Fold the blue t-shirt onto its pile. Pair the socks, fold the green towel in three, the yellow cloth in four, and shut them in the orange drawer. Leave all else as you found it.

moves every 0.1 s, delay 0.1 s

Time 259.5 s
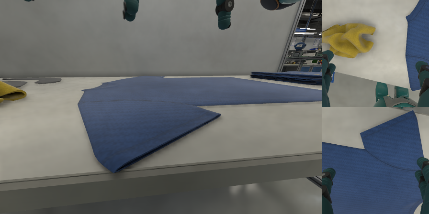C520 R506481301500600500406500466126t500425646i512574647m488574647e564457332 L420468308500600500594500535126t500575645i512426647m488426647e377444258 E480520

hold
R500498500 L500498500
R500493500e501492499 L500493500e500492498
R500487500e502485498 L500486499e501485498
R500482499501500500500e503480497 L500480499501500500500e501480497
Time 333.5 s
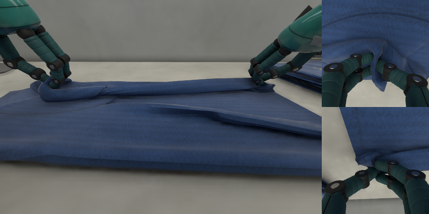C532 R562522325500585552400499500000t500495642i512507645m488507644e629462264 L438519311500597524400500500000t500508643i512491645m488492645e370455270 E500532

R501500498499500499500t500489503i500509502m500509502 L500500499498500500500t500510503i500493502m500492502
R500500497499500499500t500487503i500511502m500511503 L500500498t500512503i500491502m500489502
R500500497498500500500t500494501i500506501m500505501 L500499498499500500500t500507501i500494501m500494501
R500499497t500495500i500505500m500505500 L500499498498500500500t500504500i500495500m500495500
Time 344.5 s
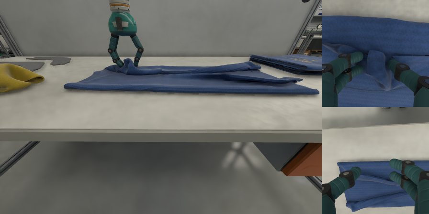C532 R558485306500600500400500500045t500468646i512530647m488531647e622447274 L464520368500600500600500501039t500529646i512473647m488473647e422465306 E500532

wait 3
Lt500495500i500504500m500504500
Lt500490497i500508498m500507498
Lt500480494i500515496m500515496
Lt500479492i500517495m500517495
Lt500484494i500514496m500514496
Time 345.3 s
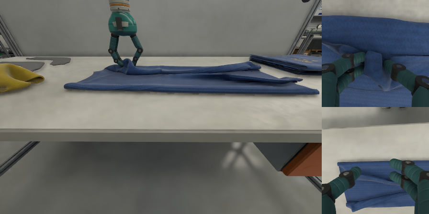C532 R558485306500600500400500500045t500468646i512530647m488531647e622447274 L464520368500600500600500501020t500518643i512481645m488481645e422465306 E500532

Lt500492497i500509498m500509498
Lt500496500m500505500
hold
Lt500492498i500508498m500507498
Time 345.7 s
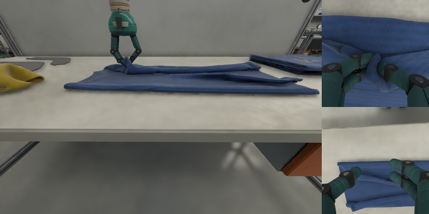C532 R558485306500600500400500500045t500468646i512530647m488531647e622447274 L464520368500600500600500501000t500507640i512491643m488491643e422465306 E500532

Lt500485492i500514494m500514494
Lt500482490i500517493m500516493
Lt500480488i500519491m500517492
Lm500517492
Lt500479487i500519490m500518491
Li500520490
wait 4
L500492499506500500500
L500484497512500500500
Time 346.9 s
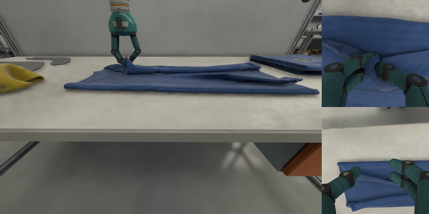C532 R558485306500600500400500500045t500468646i512530647m488531647e622447274 L464520368500600500600500501000t500505641i512492644m488493644e422465306 E500532

L500482495513500499500
L500485493513500499500
L500488493513500500500
L500490492513500500500
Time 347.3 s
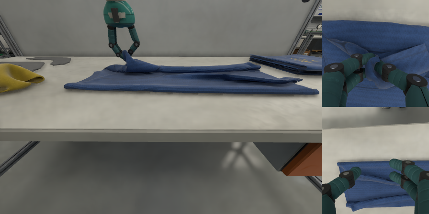C532 R558485306500600500400500500045t500468646i512530647m488531647e622447274 L464514366500598519600500501000t500505641i512492644m488493644e411462303 E500532

L501493491513500500500
L501495490513500499500
L500497487513500499500
L500497485514500500500
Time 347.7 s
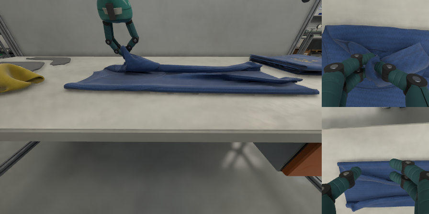C532 R558485306500600500400500500045t500468646i512530647m488531647e622447274 L465510362500591541600500501000t500505641i512492644m488493644e400462299 E500532

L501497485514501500500
L501498485513501500500
L500499485513500500500
L500500485513499500500
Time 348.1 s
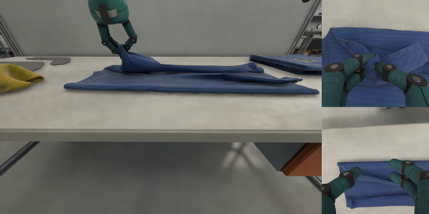C532 R558485306500600500400500500045t500468646i512530647m488531647e622447274 L465509356500582558600500500000t500505641i512492644m488493644e396462296 E500532

L501502486512500500500
L501503487511500500500
L501506488511500500500
L501508488511500500500
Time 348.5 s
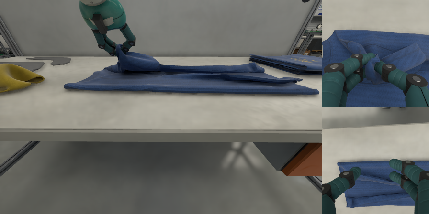C532 R558485306500600500400500500045t500468646i512530647m488531647e622447274 L465509350499569572600500500000t500505641i512492644m488493644e393466294 E500532

L500509487511500500500
L500509488511500499500e500512498
L501507492509500499500e502504501
L501505495505500500500e503497503
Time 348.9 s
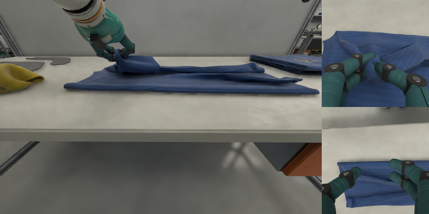C532 R558485306500600500400500500045t500468646i512530647m488531647e622447274 L465512345500556583600500500000t500505641i512492644m488493644e392471293 E500532

L502503496504500500500e505492504
L508505494503502500500e515473511
L509507493502502500500e525451517
L499504496503500500500e533437515
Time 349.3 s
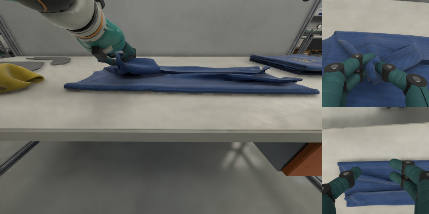C532 R558484306500600500400500500045t500468646i512530647m488531647e622447274 L467515343501550587600499499000t500505641i512492644m488493644e395466295 E500532

L496505495503499500500e547434513
L495507495503499501500
L494506496504498501500e565450507
L495507495504498501500e567462504
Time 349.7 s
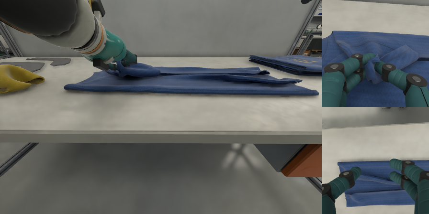C532 R558485306500600500400500500045t500468646i512530647m488531647e622447273 L467517341501544590600499499000t500505641i512492644m488493644e413441301 E500532

L497507494506499501500e564481502
L498511492507499500500e555503503
L500506495505499500500e533505502
Le514504500
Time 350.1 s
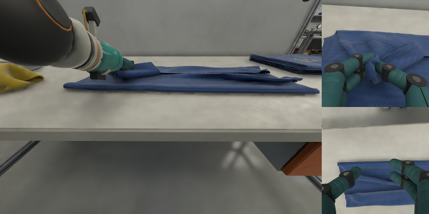C532 R558484306500600500400500500045t500468646i512530647m488531647e622447274 L465519339500535594600500500000t500505641i512492644m488493644e440431303 E500532

hold
L500501499
hold
hold
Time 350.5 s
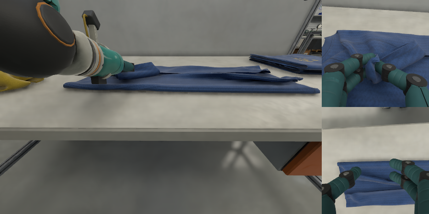C532 R558484306500600500400500500045t500468646i512530647m488531647e622447274 L466519339499534594600500501000t500505641i512492644m488493644e444432303 E500532

L500499497
L499498494499500500500
L499497493
L500498494499500500500t500481489i500518492m500516492
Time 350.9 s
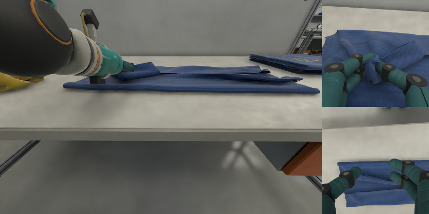C532 R558484306500600500400500500045t500468646i512530647m488531647e622447274 L465519337499535594600500501000t500505641i512492644m488493644e444431303 E500532

L501499495t500485492i500514494m500513494
L500499497499500500500t500487493i500513494m500511495
L500499498t500492496i500509496m500507497
L500499498499500500500t500504501i500499500m500498500
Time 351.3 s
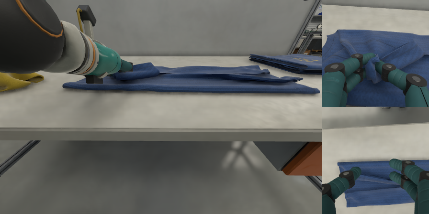C532 R558484306500600500400500500045t500468646i512530647m488531647e622447274 L465519335499536593600500501000t500505641i512492645m488493644e444430303 E500532

L500499497t500511504i500492502m500491502
L500500498499500500500t500512504i500491502m500491502
L500500498t500513503i500490501m500490502
L499499498499500500500t500506501i500495501m500495501
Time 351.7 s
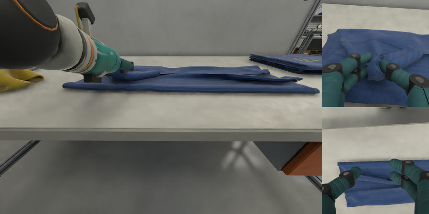C532 R558484306500600500400500500045t500468646i512530647m488531647e622447274 L466518334499538593600500501011t500514645i512486646m488486646e443430303 E500532

Lt500506500i500494500m500494500
L500500499499500500500t500503500i500496500
L500500499t500505500i500494500m500494500
L500499499499500500500t500503500i500496500m500496500
